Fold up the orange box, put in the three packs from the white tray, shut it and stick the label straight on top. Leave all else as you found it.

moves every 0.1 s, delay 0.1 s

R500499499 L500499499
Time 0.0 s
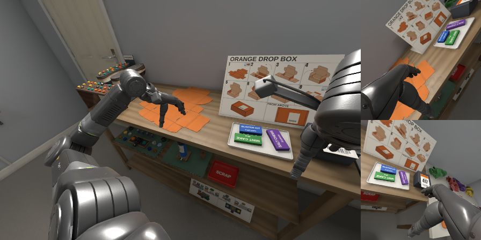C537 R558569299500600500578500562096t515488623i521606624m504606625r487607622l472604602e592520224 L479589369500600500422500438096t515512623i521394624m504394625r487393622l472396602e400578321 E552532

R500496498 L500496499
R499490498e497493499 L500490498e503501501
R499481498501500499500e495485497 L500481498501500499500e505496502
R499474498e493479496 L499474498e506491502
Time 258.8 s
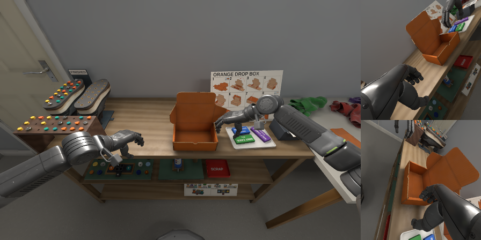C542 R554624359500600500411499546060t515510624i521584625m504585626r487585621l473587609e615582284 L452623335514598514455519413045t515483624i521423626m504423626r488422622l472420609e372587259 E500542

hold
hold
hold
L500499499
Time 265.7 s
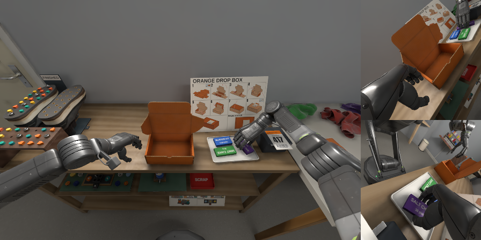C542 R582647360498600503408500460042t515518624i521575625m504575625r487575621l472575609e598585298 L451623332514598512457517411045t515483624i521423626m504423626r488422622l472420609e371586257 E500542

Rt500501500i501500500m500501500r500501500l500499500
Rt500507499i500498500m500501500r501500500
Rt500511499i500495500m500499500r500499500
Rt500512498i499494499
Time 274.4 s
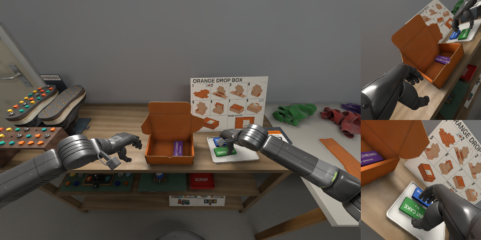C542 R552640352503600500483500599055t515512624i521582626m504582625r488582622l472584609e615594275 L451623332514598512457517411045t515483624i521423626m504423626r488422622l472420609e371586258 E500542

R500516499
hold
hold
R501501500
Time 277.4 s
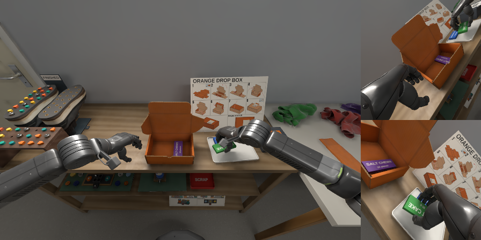C542 R547633349503600502462500593039t516519624i521573625m504573625r487573622l472570609e616590276 L451622332514598512457517411045t515483624i521423626m504423626r488422622l472420609e371586258 E500542

R480488494500479500500
R480487494500479500500
R479488494500478500500
R476490496500478500500
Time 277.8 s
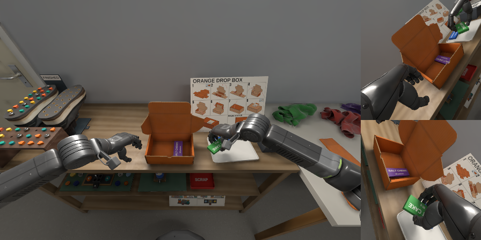C542 R539628347503600503438500578039t515519624i521573625m504574625r487573622l472570609e615588280 L451622332514598512457517411045t515483624i521423626m504423626r488422622l472420609e371586258 E500542

R473493498500479500500
R470496499500479501500
R469497501500479501500
R469497501500478500500
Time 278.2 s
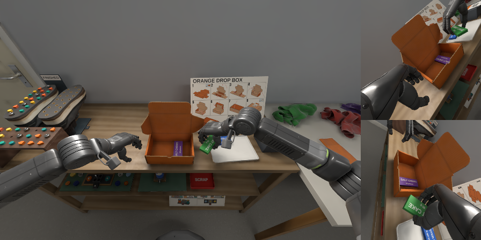C542 R528626346502600503418500557039t515519624i521573625m504574625r487573622l472570609e611587286 L451622332514598512457517411045t515483624i521423626m504423626r488422622l472420609e371586258 E500542

R468496501500478500500
R467497502500479500500
R464497503500479500500
R460498506500479500500
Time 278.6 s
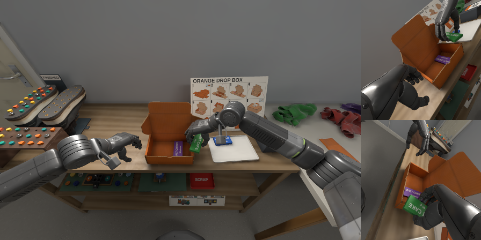C542 R515625347501600503405500530039t515519624i521573625m504574625r487573622l472570609e601588294 L451623332514598512457517411045t515483624i521423626m504423626r488422622l472420609e371586258 E500542

R456501509500480501500
R460514510500483500500
R469528508501487500500
R484538504501492500500
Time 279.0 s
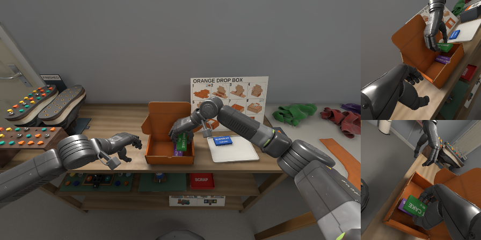C542 R499628351501600503400500505039t515519624i521573625m504574625r487573622l472570609e585589303 L452623332514598512457517411045t515483624i521423626m504423626r488422622l472420609e371586257 E500542

R494538501e489513497
R501530501
R502519500
R501509500
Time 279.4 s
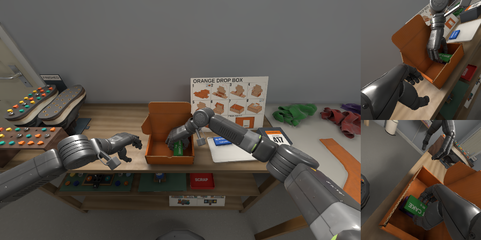C542 R496642352500600504400500500039t515519624i521573625m504574625r487573622l472570609e579594303 L452623332514598512457517411045t515483624i521423626m504423626r488422622l472420609e371586257 E500542

R500502499
hold
hold
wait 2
Rt500508499i499495499m501498500
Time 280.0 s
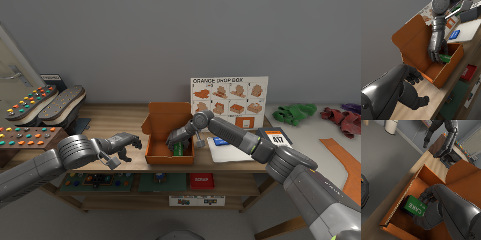C542 R496644352500600504400500500039t515519624i521573625m504574625r487573622l472570609e578595303 L451623332514598512457517411045t515483624i521423626m504423626r488422622l472420609e371586257 E500542

R501499499t500503500i500498500m500499500r500499500
R501500499t500499500i500501500m500501500r500501500
Rt500499500m500502500r500502500l500502500
Rt500499500i500502500m500502500r500502500l500503500
Rt500498500i500503500m500503500r500503500l500503500
Rt500495500i500507500m500506500r500507500l500507500
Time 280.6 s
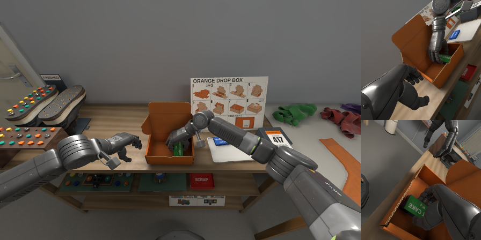C542 R496644352500600504400500500044t515516624i521575625m504576625r487575622l472572609e578595303 L451623332514598512457517411045t515483624i521423626m504423626r488422622l472420609e371586257 E500542

Rt500492500i500509500m500508500r500510500l501512500
Rt500494500i500507500
Rl501505500
Rl500503500
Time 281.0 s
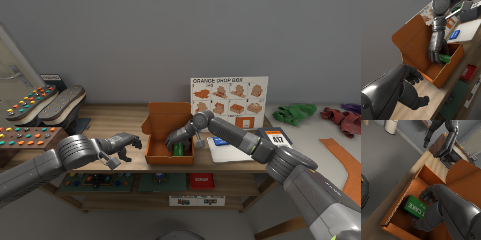C542 R496644352500600504400500500060t515509624i521584626m504584625r487585622l473584609e578595303 L451623332514598512457517411045t515483624i521423626m504423626r488422622l472420609e371586257 E500542

Rm500501500l500503500
hold
Rl500501500
R501496499
R501482499
R502465498
R505452496500501500500
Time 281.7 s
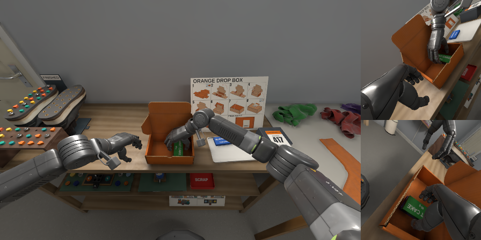C542 R496640352500600504400500500061t515508624i521584626m504585625r487585622l473587609e579594303 L451623332514598512457517411045t515483624i521423626m504423626r488422622l472420609e371586257 E500542

R513450494499503500500
R530463491498508500500
R546479489497513500500
R554493489497517500500e550495475
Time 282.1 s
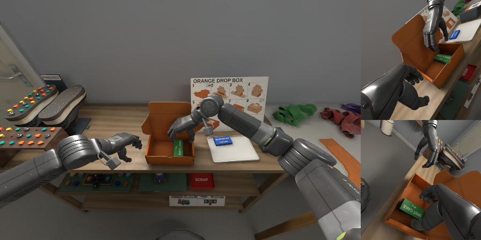C542 R503624349500600503400500507061t515508624i521584626m504585625r487585622l473587609e586588304 L452623332514598512457517411045t515483624i521423626m504423626r488422622l472420609e372586257 E500542

R552497491498519501500
R545500493499520501500
R537501496499520500500
R532501498499520500500
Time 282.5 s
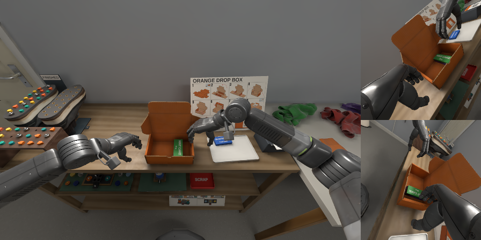C542 R522623346500600501405499532061t515508624i521584626m504585625r487585622l473587609e603586293 L451622332514598512457517411045t515483624i521423626m504423626r488422622l472420609e371586258 E500542

R531501500500521500500
R531502501500521500500
R529502503500521499500
R526505508500520499500
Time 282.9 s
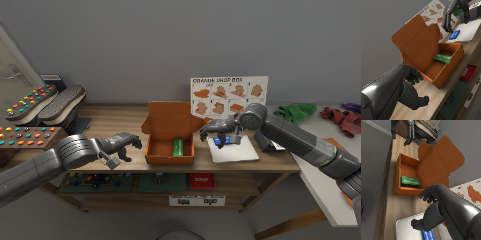C542 R534623346500600500418500558061t515508624i521584626m504585625r487585622l473587609e613585285 L451622332514598512457517411045t515483624i521423626m504423626r488422622l472420609e371586258 E500542

R521507515501520499500
R518509520501520499500
R516510522500521499500
R516511523500521499500
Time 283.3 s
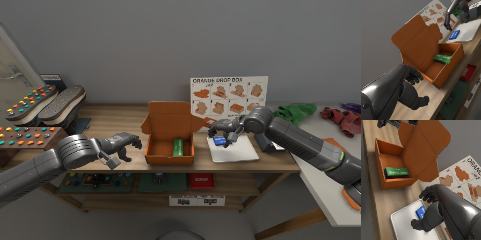C542 R542627353501600501438500578061t515508624i521584626m504585625r487585622l473587609e615585281 L451622332514598512457517411045t515483624i521423626m504423626r488422622l472420609e371586258 E500542

R516511524501520499500
R517510523501520499500
R516510523501520499500
R514509520501518499500
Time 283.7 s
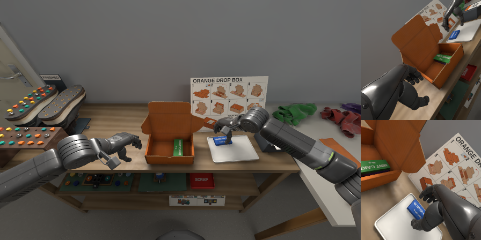C542 R549631362502600500462500592061t515508624i521584626m504585625r487585622l473587609e613588283 L451622332514598512457517411045t515483624i521423626m504423626r488422622l472420609e371586258 E500542

R512508518501516499500
R510505513501512499500
R508504509501509499500
R504501505
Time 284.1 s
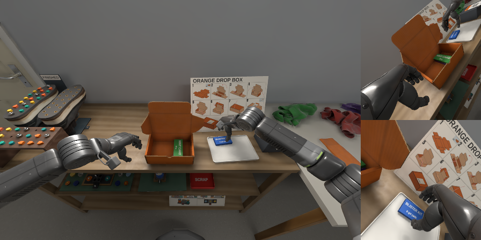C542 R553634369503600501481500598061t515508624i521584626m504585625r487585622l473587609e609590285 L451622332514598512457517411045t515483624i521423626m504423626r488422622l472420609e371586257 E500542

R501500501500502500500
hold
R500499499
hold
R499504499
R497513498500501500500e497503500
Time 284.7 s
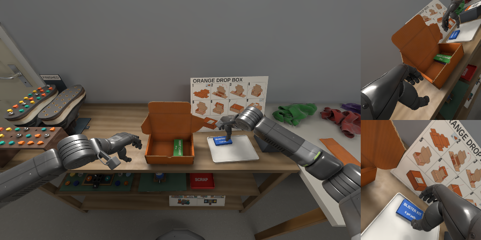C542 R554635370503600501484500599061t515508624i521584626m504585625r487585622l473587609e608591286 L451622332514598512457517411045t515483624i521423626m504423626r488422622l472420609e371586258 E500542

R496522497500502500500e496507499
R496524498500502500500
R498520495
R500510491
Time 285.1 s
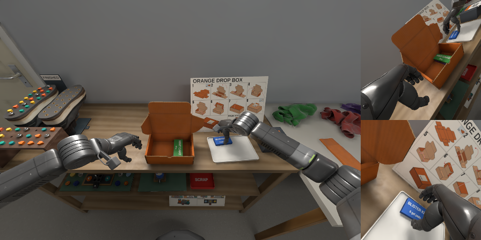C542 R553642369503600500486500599061t515508624i521584626m504585625r487585622l473587609e607593285 L451623332514598512457517411045t515483624i521423626m504423626r488422622l472420609e371586257 E500542

R503502487
R503500484
R502501486
R501505493
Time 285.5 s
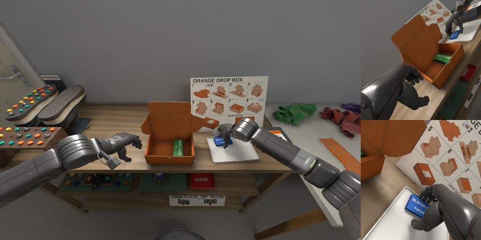C542 R553645365503600501486500599061t515508624i521584626m504585625r487585622l473587609e609594282 L451622332514598512457517411045t515483624i521423626m504423626r488422622l472420609e371586258 E500542

R500507499
R500507502
hold
hold
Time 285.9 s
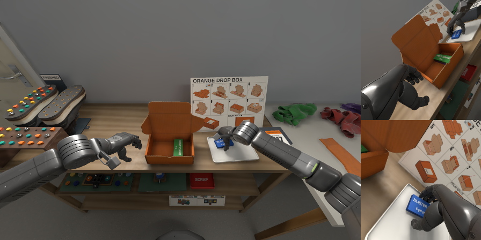C542 R553647364503600500486500599061t515508624i521585625m504585625r487585622l473587609e609595281 L451622332514598512457517411045t515483624i521423626m504423626r488422622l472420609e371586258 E500542

hold
Rt500503500i500497500m500497500r500497500l500497500
R500499500t500505500i500495500m500495500r500495500l500495500
Rt500505500i500495500r500495500l500495500
Rt500505500i500495500m500495500r500495500l500496500
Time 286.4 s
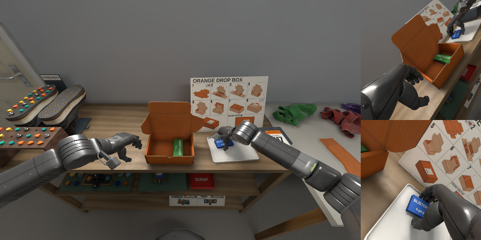C542 R553647364503600500486500599056t515511624i521582626m504582625r487583622l473584609e609595281 L451622332514598512457517411045t515483624i521423626m504423626r488422622l472420609e371586258 E500542

Rt500504500i500495500m500495500r500495500l500495500
Rt500504500i500495500m500495500r500495500l500495500
Rt500504500i500495500m500496500r500495500l500496500
Rt500499500i500498500m500501500r500499500l500495500
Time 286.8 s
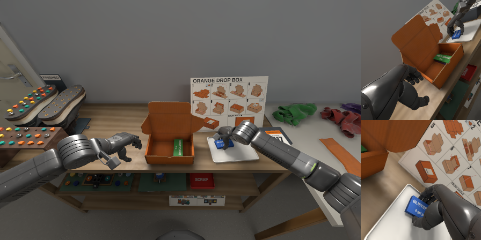C542 R553647364503600500486500599046t515515624i521576626m504576625r487577622l473578609e609595281 L451622332514598512457517411045t515483624i521423626m504423626r488422622l472420609e371586258 E500542

Rt500505500m500501500r500499500
Rt500510499i500497499m500499500r500498499
Rt501513498i500495499m500497499
Ri500494499
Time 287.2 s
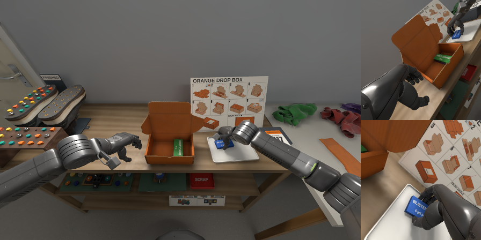C542 R553647364503600500486500599045t515516625i521575626m504576625r487576622l473573609e609595281 L451622332514598512457517411045t515483624i521423626m504423626r488422622l472420609e371586258 E500542

Rt500512498i500492499m500496499l500498500
Rm500496500
hold
hold
R500482499
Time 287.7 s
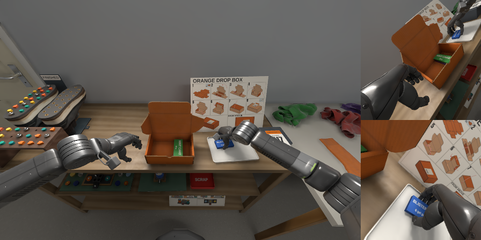C542 R553647364503600500486500599043t516517624i521574625m504575625r487575621l473571609e609595281 L451622332514598512457517411045t515483624i521423626m504423626r488422622l472420609e371586258 E500542

R498466497500498500500
R492461492501491500500
R485471484500484500500
R482479480500480500500
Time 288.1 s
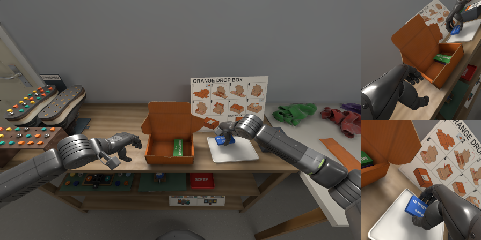C542 R551636362503600501479500598043t516517624i521574625m504575625r487575621l473571609e611592282 L451622332514598512457517411045t515483624i521423626m504423626r488422622l472420609e371586257 E500542

R481485479500479500500
R481487479500479500500t498512498e507489499
R481488479499479500500
R480488480499479500500
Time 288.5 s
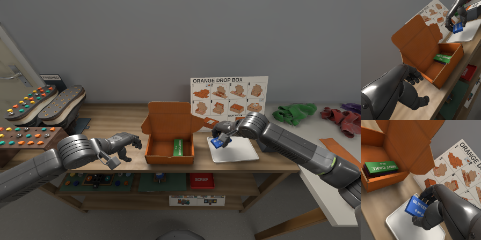C542 R544630354503600502452500588043t515517624i521574625m504575625r487575621l473571609e614588281 L451622332514598512457517411045t515483624i521423626m504423626r488422622l472420609e371586258 E500542

R480489480500479500500
R478490484500479500500
R476492489500479501500
R472494495500479501500
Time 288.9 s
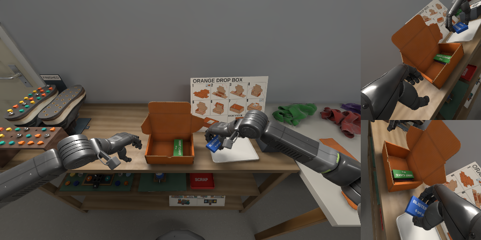C542 R535626347503600503429500570043t514517624i521574625m504575625r487576621l473571609e614586282 L451622332514598512457517411045t515483624i521423626m504423626r488422622l472420609e371586258 E500542

R470497499500479500500
R468497501500478500500
R469497501499479500500
R468497501500479500500t501512498r501499500
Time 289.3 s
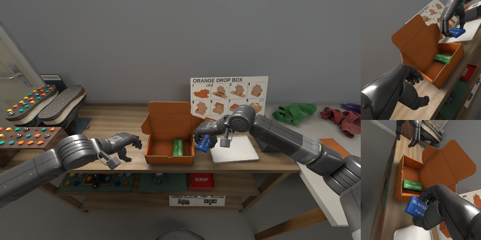C542 R523625347502600503412500547043t514517624i521574625m504575625r487576621l473571609e608586289 L451622332514598512457517411045t515483624i521423626m504423626r488422622l472420609e371586258 E500542

R466497502500479500500
R461498505500479501500
R457500508500479501500
R456507510500480500500
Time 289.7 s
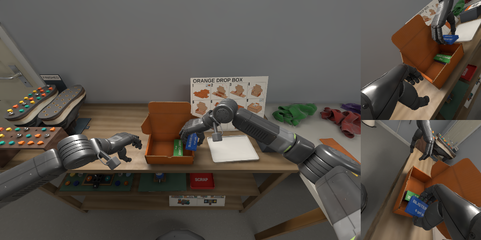C542 R509625348500600503402500520043t515517624i521574625m504575625r488576622l473571609e597587298 L451622332514598512457517411045t515483624i521423626m504423626r488422622l472420609e371586258 E500542

R460516510501483500500
R475527507501489500500
R491534503
R501530500e496510496
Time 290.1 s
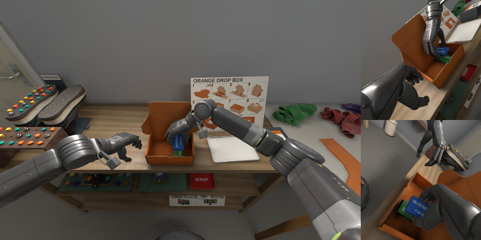C542 R496633351500600503400500500043t515517624i521574625m504575625r488576622l473571609e581589305 L452623332514598512457517411045t515483624i521423626m504423626r488422622l472420609e372586257 E500542

R503521499
R501508500
R501503499
hold
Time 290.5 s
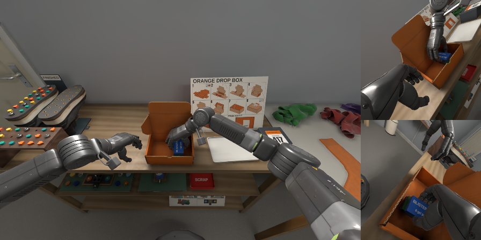C542 R496640352500600504400500500043t515517624i521574625m504575625r488576622l473571609e579592304 L451623332514598512457517411045t515483624i521423626m504423626r488422622l472420609e371586257 E500542

hold
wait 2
Rt501509499i499495499m500497499r500499500
Rt500503500i500498500m500499500
Rt500499500i500501500m500501500r500501500l500501500
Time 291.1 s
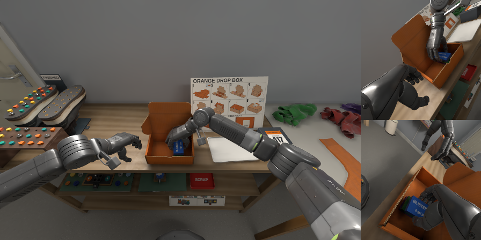C542 R496640352500600504400500500043t515517624i521574625m504575625r488576622l473571609e579593304 L451623332514598512457517411045t515483624i521423626m504423626r488422622l472420609e371586257 E500542

Rt500499500i500501500m500502500r500502500l500502500
Rt500499500i500502500m500502500r500503500l500503500
Rt500498500i500502500m500503500r500503500l500503500
Rt500495500i500507500m500506500r500506500l500507500
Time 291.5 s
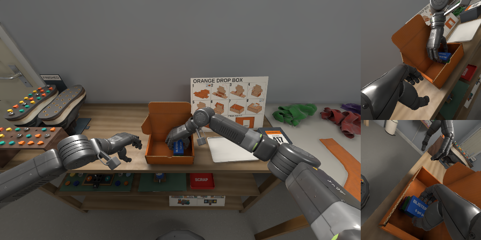C542 R496640352500600504400500500047t515514624i521576626m504577625r488578622l472573609e579593304 L451623332514598512457517411045t515483624i521423626m504423626r488422622l472420609e371586257 E500542

Rt500490500i500511500m500510500r500510500l500517500
Rt500492500i500510500m500509500
Rt500496500m500505500
hold
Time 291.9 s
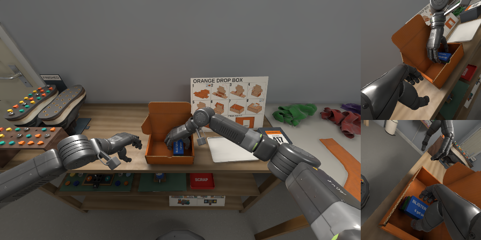C542 R496640352500600504400500500065t515506624i521587626m504587626r488587622l472590609e579593304 L451623332514598512457517411045t515483624i521423626m504423626r488422622l472420609e371586257 E500542

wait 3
R501497499
R501483499
R501465500
R502450499500502502500
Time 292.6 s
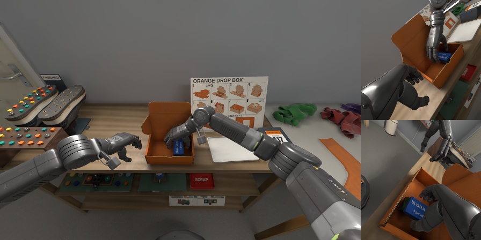C542 R496637352500600504400500500068t515505624i521588626m504588625r488589622l473589609e580592304 L451623332514598512457517411045t515483624i521423626m504423626r488422622l472420609e371586257 E500542

R504445498500504505500 L503499499500499500500
R508446495501507510500 L511500501498495501500
R510449494501509514500 L521500502496491502500
R512452494502511517500e530497487 L530501504494487503500
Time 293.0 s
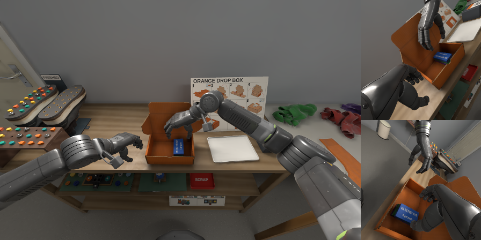C542 R497616351491599505401491506068t515505624i521588626m504588625r488589622l473589609e585586305 L454623333513599511461516409045t515483624i521423626m504423626r488422622l472420609e373588259 E500542

R512455494501511517500e529497485 L534501504494485504500
R512455493502511517500 L535502505493484504500
R511456493501511517500 L535502505494484504500
R510456494502512517500 L534508505494486504500
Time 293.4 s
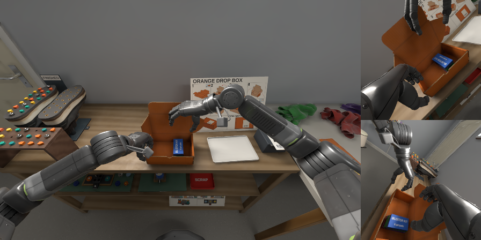C542 R500598349470595510407468520068t515505624i521588626m504588625r488589622l473589609e596585299 L466624335507600504479506402045t515483624i521423626m504423626r488422622l472420609e387600273 E500542

R509460497501511517500 L532516504496489503500
R504472511502511517500 L523527503498493502500
R499486527502511516500 L513535501
R494500539501510514500 L505537500
